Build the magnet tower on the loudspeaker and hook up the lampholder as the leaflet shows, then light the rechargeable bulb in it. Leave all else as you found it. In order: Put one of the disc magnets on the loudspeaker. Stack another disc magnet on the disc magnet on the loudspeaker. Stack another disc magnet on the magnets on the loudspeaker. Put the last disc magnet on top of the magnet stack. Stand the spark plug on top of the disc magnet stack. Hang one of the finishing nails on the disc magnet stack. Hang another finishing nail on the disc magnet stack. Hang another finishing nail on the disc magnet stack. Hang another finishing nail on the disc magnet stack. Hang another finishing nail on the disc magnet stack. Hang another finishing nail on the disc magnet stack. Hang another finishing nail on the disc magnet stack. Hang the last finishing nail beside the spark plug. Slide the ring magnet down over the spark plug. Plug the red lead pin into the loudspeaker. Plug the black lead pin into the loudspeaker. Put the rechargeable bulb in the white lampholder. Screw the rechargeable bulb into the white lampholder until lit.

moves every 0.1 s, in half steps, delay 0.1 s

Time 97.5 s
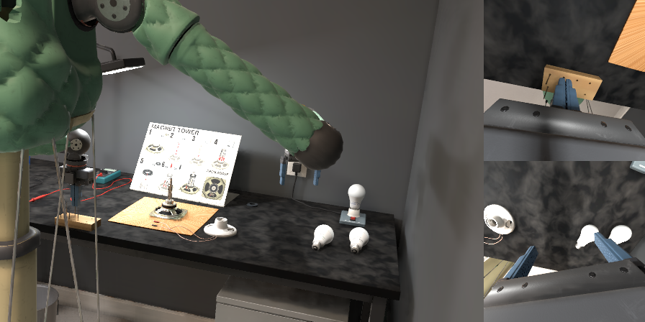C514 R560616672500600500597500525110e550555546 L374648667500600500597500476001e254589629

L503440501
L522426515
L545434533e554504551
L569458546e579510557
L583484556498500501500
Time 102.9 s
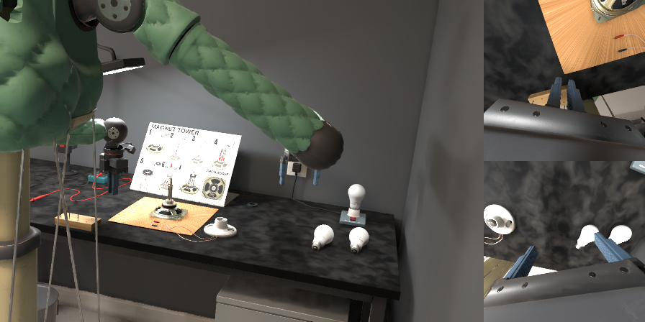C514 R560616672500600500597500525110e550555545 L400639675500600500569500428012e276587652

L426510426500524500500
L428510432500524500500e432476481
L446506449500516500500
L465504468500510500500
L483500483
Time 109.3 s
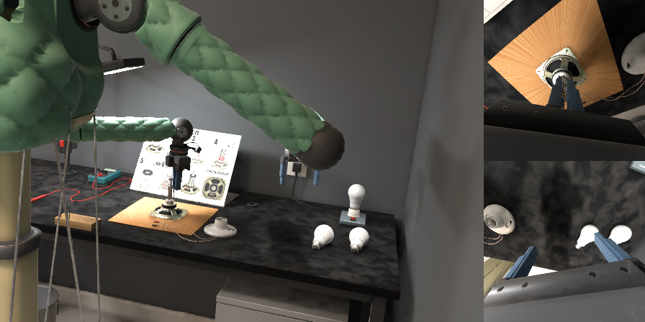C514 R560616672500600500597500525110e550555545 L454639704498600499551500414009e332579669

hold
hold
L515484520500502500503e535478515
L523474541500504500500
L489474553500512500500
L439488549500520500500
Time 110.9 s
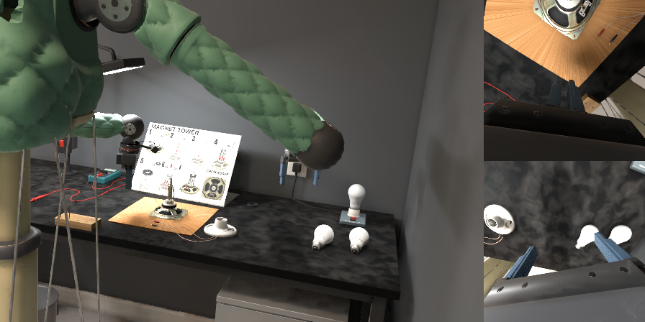C514 R560616672500600500597500525110e550555545 L411637689499600500510500401012e289577669

L407510429500522500500
L408508430500524500500
L407510429498524501500
L410510432498522501500
L411510434500520500500
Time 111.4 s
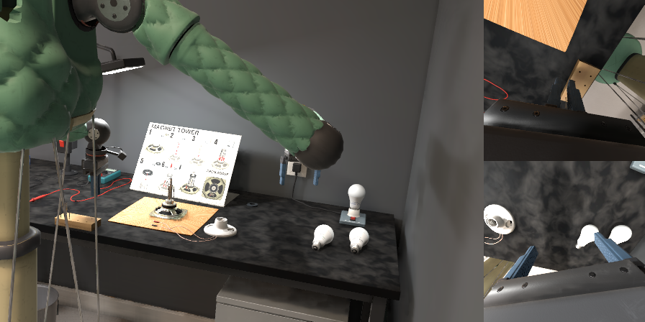C514 R560616672500600500597500525110e550555545 L387640670500600500489500401012e264573661

L416508436500520500500e428470476
L436506450500516500500
L462502471500508500500
L480502484498504501500
L489500493
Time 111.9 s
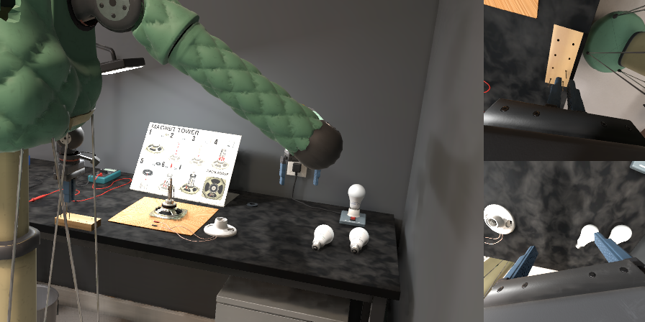C514 R560616672500600500597500525110e550555545 L371642658500600500476500403012e247567654

hold
hold
hold
hold
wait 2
L499514498
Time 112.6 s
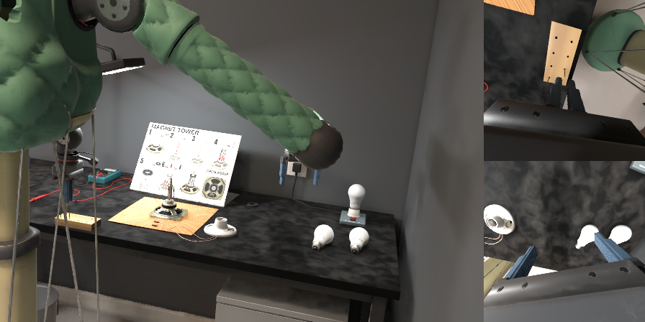C514 R560616672500600500597500525110e550555546 L370642658500600500476500403012e246567654

L499528498
L497530499
L496522499
L497512499
hold
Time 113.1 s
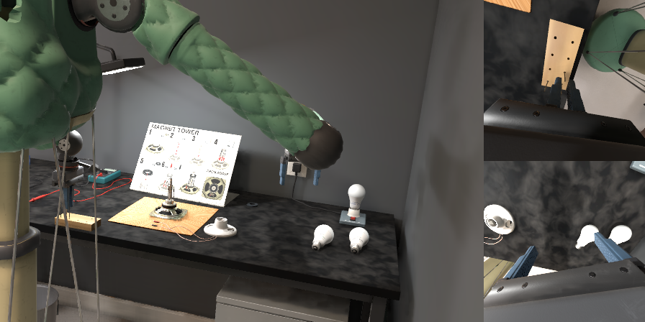C514 R560616672500600500597500525110e550555546 L370648658500600500476499403012e247569652

hold
hold
L497498499500500500487
hold
hold
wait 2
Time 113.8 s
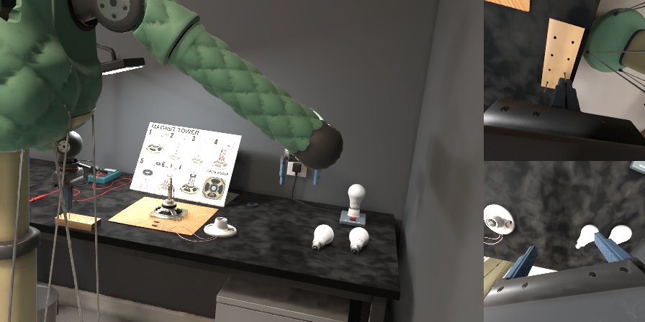C514 R560616672500600500597500525110e550555546 L370649658500600500476500403001e247569652

hold
L499470498
L503440501
L522428515
L547438530
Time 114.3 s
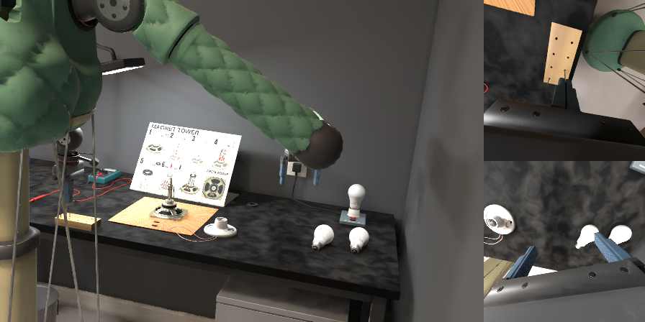C514 R560616672500600500597500525110e550555546 L371641658500600500476500403001e246567653

L571460545499500498500
L585484555
L589498560
L588498558
L587498556
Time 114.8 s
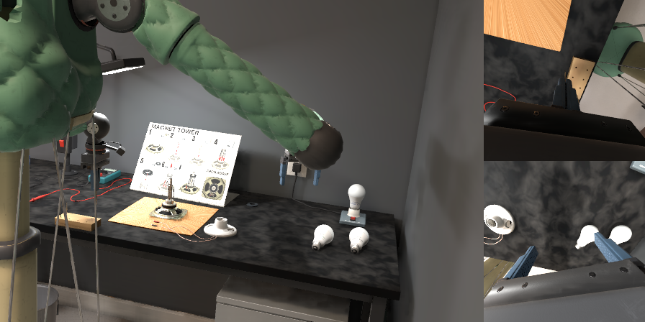C514 R560616672500600500597500525110e550555546 L391635672500600499476499403001e263570663

L588498558501502497500
L588498558e598502538
L586498559e597498536
L588498558
L591498559
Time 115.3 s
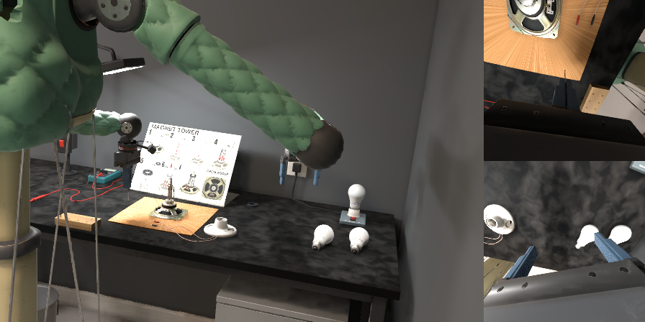C514 R560616672500600500597500525110e550555545 L415635688501600499475499403001e287572672

L588498558
L586498557501500497500
L571500545
L554500532
L536502517
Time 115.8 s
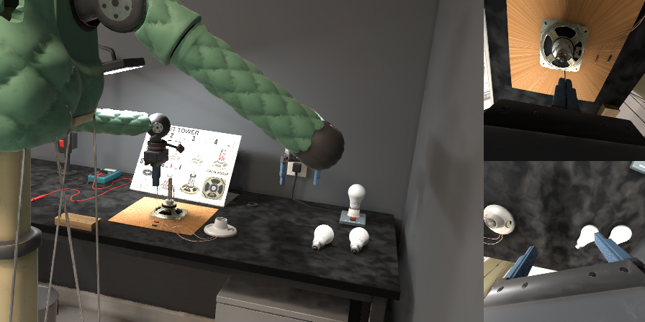C514 R560616672500600500597500525110e550555545 L437636702501600499475499403001e310571678

L520504504
L509506497
L507506495
L505506496
L503504497
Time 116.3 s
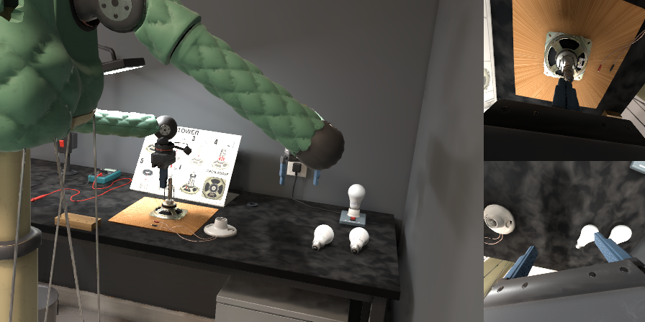C514 R560616672500600500597500525110e550555545 L442638703502600499475500403001e317571678

L501500497
hold
hold
L497496499500500500510
L497496499500498500509
hold
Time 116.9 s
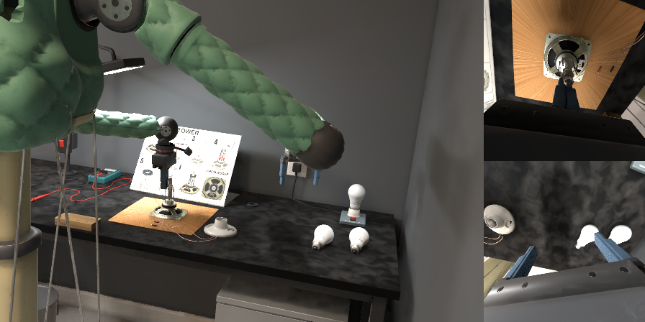C514 R560616672500600500597500525110e550555545 L443638703502600499475500403004e318572678

hold
hold
hold
L468488500500500500503
L436478499
L411486480
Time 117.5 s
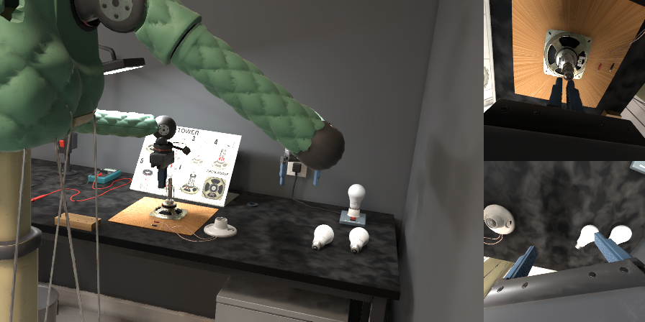C514 R560616672500600500597500525110e550555545 L439637703501600500476500403009e316572678

L401498458e411502489
L396506445
L396508445
L395510441
L396510445
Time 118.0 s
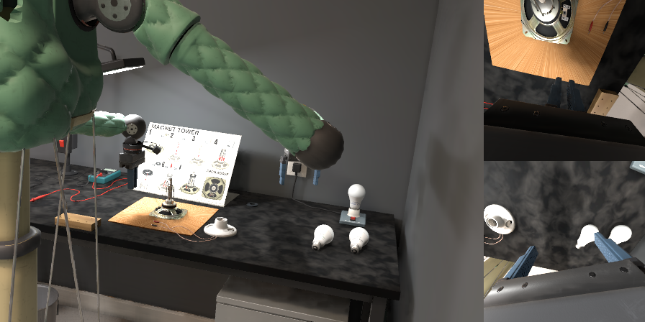C514 R560616672500600500597500525110e550555545 L413638692502600500476500403012e290572674

L395510443501500502500
L394508444
L396508445
L395508443
L398508445499500503500
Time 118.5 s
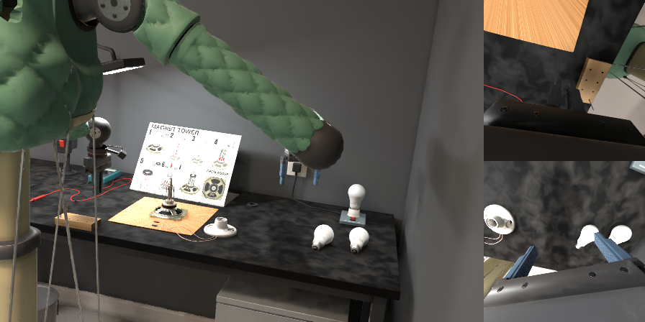C514 R560616672500600500597500525110e550555545 L386640677501600500476501403012e263570664

L406508450
L429506461e444476479
L455504475e469484490
L477500489
L489500493
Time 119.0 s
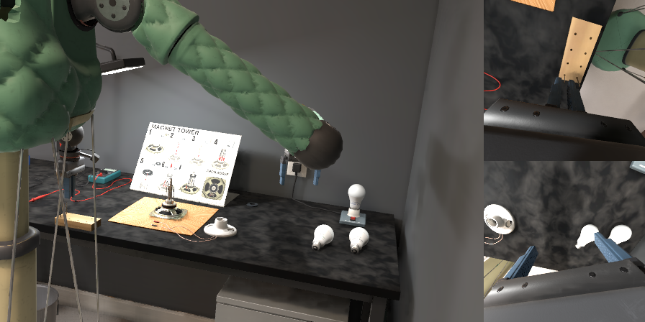C514 R560616672500600500597500525110e550555545 L368642667500600500476500403012e245564656

L495498498
hold
hold
hold
hold
L497514499
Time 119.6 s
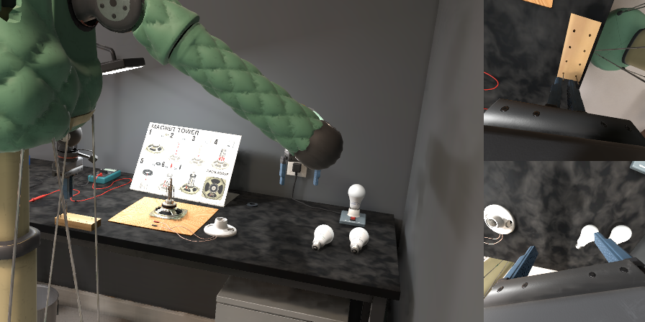C514 R560616672500600500597500525110e550555545 L367642667500600500476500403012e244564655

L498528501
L497530499
L499524498
L499514496
hold
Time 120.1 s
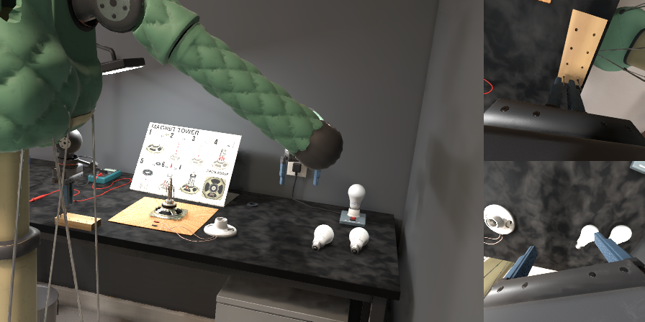C514 R560616672500600500597500525110e550555546 L367648667500600500476500403012e245566654

hold
hold
L497498499500502500487
hold
hold
hold
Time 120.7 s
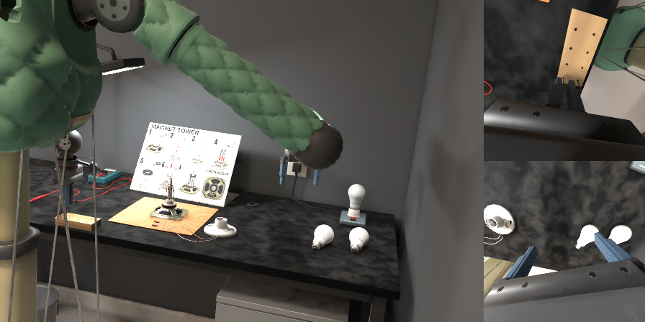C514 R560616672500600500597500525110e550555545 L367649667500600500475500403002e245566654

hold
hold
L499468498
L504440499
L525430506
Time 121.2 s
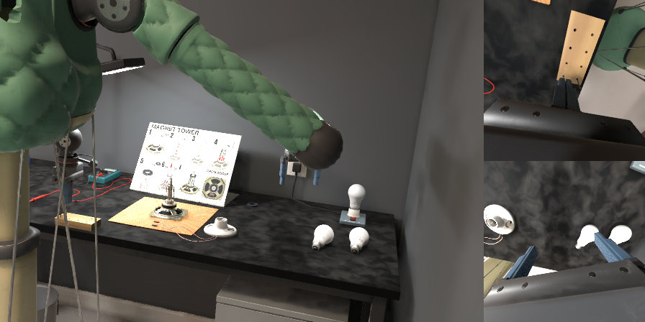C514 R560616672500600500597500525110e550555545 L367645667500600500475500403001e244565654

L553436513
L581458518
L596484519
L603496523
L603496523
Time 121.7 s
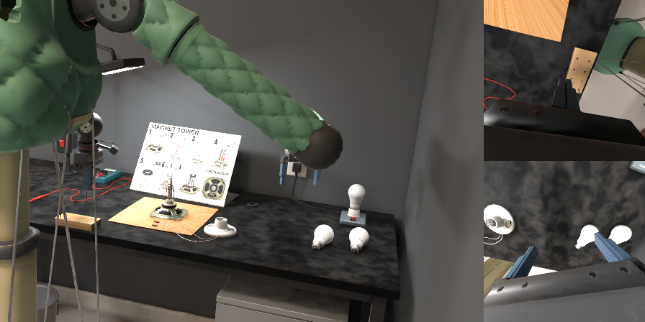C514 R560616672500600500597500525110e550555546 L386634671500600500475500403001e258568662

L603496523e612522537
L600496520503500501500e611516533
L605496521e614516530
L603496521e612514524
L601498522e611510521
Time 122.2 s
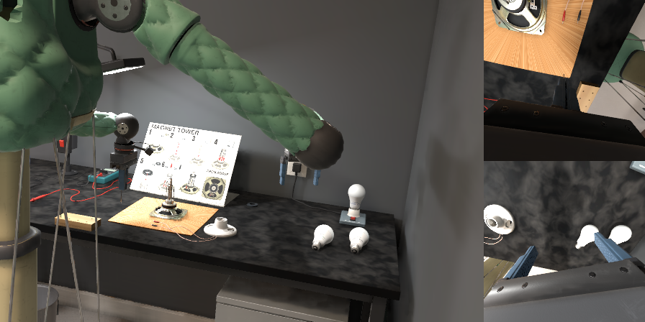C514 R560616672500600500597500525110e550555545 L413634678499600500475500403001e285574670

L603496523
L603496523
L605496523
L602496524
L599496529500498500500
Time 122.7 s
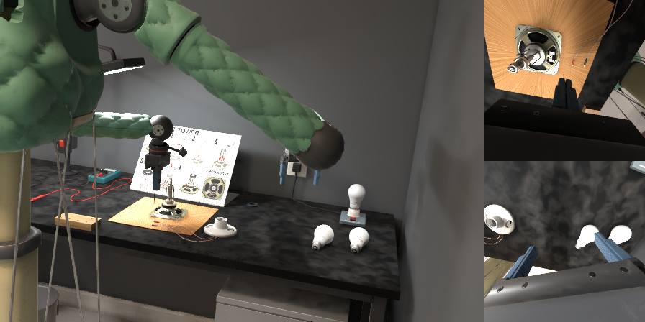C514 R560616672500600500597500525110e550555545 L441634684499600500475500403001e313575674

L583498543
L561500555502500499500
L528504556
L496506544
L483506529
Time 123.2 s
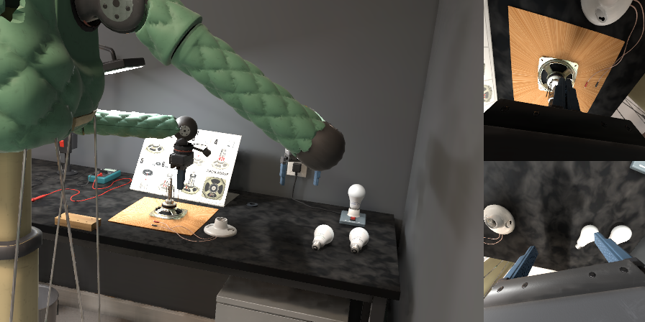C514 R560616672500600500597500525110e550555545 L458636696498600500476500403001e333572676

L483506512
L487508505
L486508503
L490504501
L491502499
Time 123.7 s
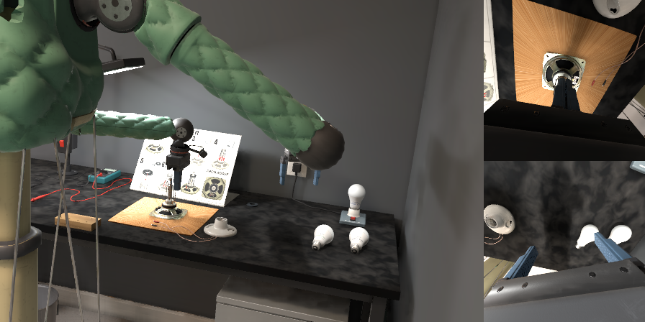C514 R560616672500600500597500525110e550555545 L454638700498600501475500403001e331572677

hold
hold
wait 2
L499498498500500500510
L497498499500500500509
L497496499
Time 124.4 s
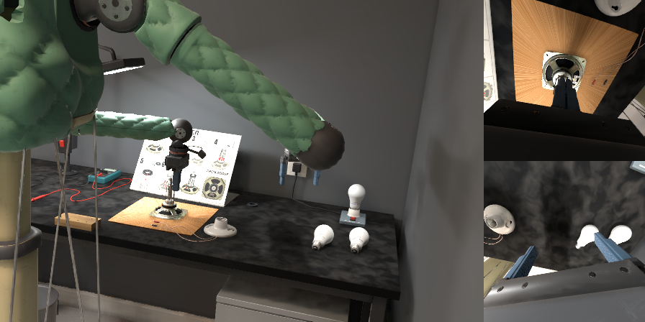C514 R560616672500600500597500525110e550555545 L454639700498600501475500403001e330572677

hold
hold
hold
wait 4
L520486485500498500503
L536476469500496500500
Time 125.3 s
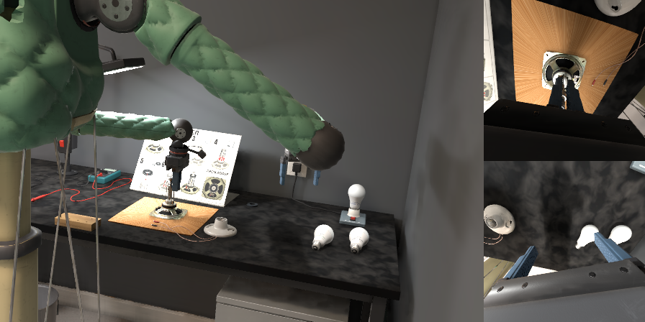C514 R560616672500600500597500525110e550555545 L454638700498600500475500403009e330572677

L510476444500488500500e516506492
L461486431500480500500
L421494438500478500500
L400498456499478498500
L390504464499476498500
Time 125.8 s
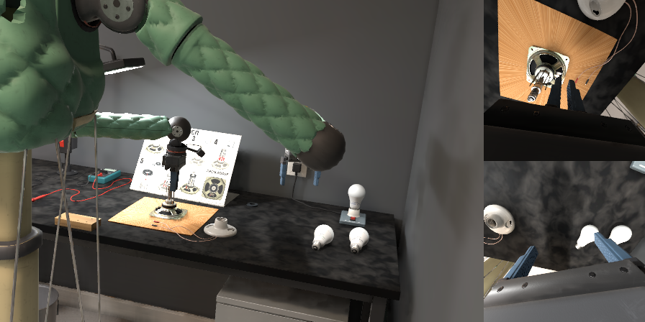C514 R560616672500600500597500525110e550555545 L451635687498600500487500401012e325576674

L391508466500476500500
L393510465500476500500
L395508467500478500500
L394508465500478500500
L393508465500478500500
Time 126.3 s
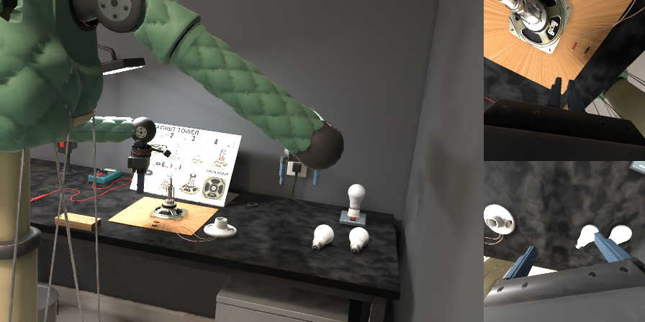C514 R560616672500600500597500525110e550555545 L423637678499600500509500400012e297582666

L393508465498478501500
L393508465498478501500e407494465
L393508465500478500500e405490463
L395506467500478500500e407488458
L395508465500478500500e408484454
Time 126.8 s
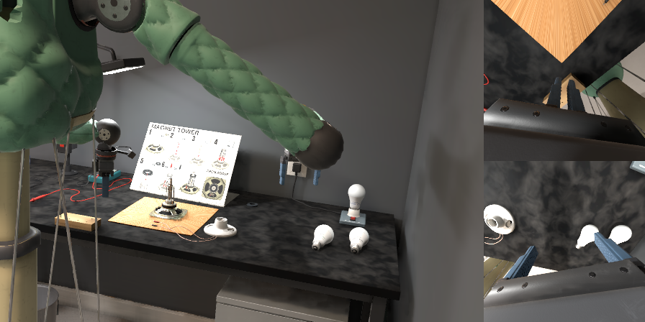C514 R560616672500600500597500525110e550555545 L395639669500600500529500404012e270581655

L395508467500478500500
L398508468500478500500
L407506469500480500500
L431504478500486500500
L457504485500492500500
